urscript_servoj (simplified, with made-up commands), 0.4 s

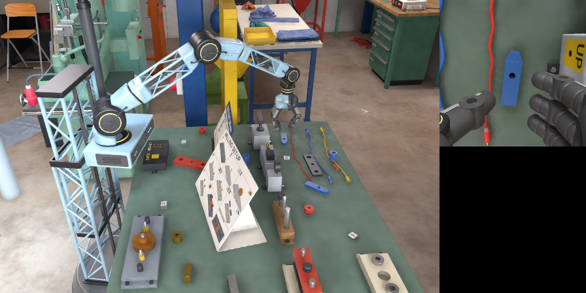R joints -25 55 7 65 -7 61 -155, 812 404 98, -1 -1 -100, -99 -12 1, 41, tips 0 -33 176, 30 31 178, 0 31 178, -30 31 178. Torso joints 558. Base. Camera 765 -1430 1103, -13 84 -53, 99 14 -2
servoj([-0.4308, 0.9647, 0.1219, 1.1308, -0.1172, 1.0605, -2.7034])
rq_move(187)
set_thumb([0.000, -0.033, 0.176])
set_index([0.030, 0.031, 0.178])
set_middle([0.000, 0.031, 0.178])
set_ring([-0.030, 0.031, 0.178])
set_torso([0.558])
set_base([0.000, 0.000, 0.0000])

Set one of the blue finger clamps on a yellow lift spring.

servoj([-0.4288, 0.9673, 0.1229, 1.1391, -0.1181, 1.0444, -2.7017])
set_index([0.030, 0.032, 0.178])
set_middle([0.000, 0.031, 0.177])
set_ring([-0.030, 0.032, 0.178])
set_base([0.000, 0.000, -0.0001])
